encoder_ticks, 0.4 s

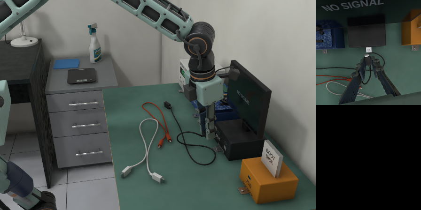R joints 18 48 -7 73 18 52 -40, 645 -208 79, 19 8 -98, 12 -99 -6, 20. Torso joints 364. Base. Camera 272 -929 587, 26 84 -47, 96 -30 1
2257,2596,1970,2879,2249,2637,1598,20,364,0,0,2048

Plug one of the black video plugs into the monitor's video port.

2257,2613,1947,2886,2266,2607,1668,11,364,0,0,2048
